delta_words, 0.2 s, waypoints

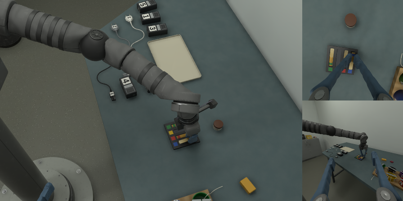R -207 846 253, 53 7 85, 84 -17 -51, 124. L 149 1080 555, 17 98 4, 29 -1 -96, 6. Camera 1113, 0 83 55, 100 0 0

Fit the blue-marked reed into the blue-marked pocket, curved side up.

L right 1 down 6 away 2 tipaway 1 ccw 1 open 2
